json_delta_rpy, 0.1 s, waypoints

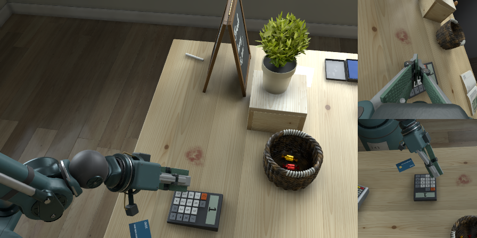R 458 349 66, 56 43 -70, 82 -26 50, 0. Camera 613 -169 952, -18 63 -76, 98 21 -6

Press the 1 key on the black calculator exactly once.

{"arm": {"position": {"x": -6.8, "y": -5.1, "z": 42.8}, "rotation": {"roll": 0.2, "pitch": -0.6, "yaw": 0.1}, "grip": 0.24}}
